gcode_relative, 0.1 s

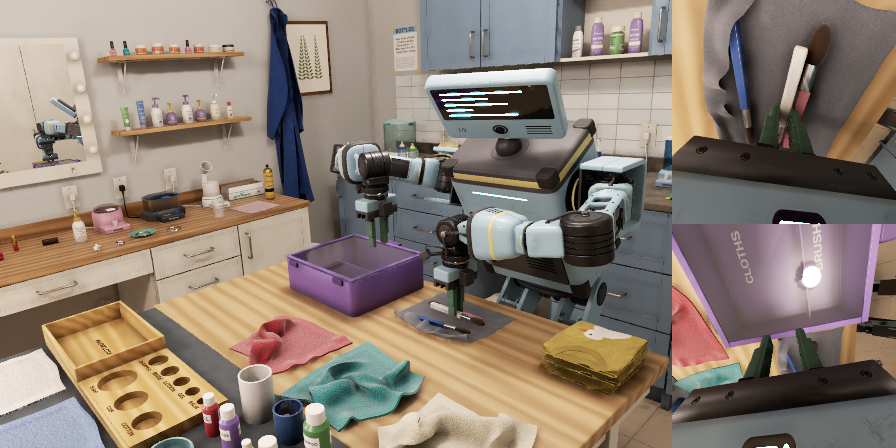R 463 -179 179, -1 -1 -100, -100 0 1, 33. L 417 43 28, 1 0 -100, -100 2 -1, 14. Base. Camera 1397 817 619, -60 -75 -27, -77 64 -7

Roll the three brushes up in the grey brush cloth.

T2 G91 G1 X-0.2 Y0.0 Z1.2 A0.0 B0.0 C0.0 S9.8
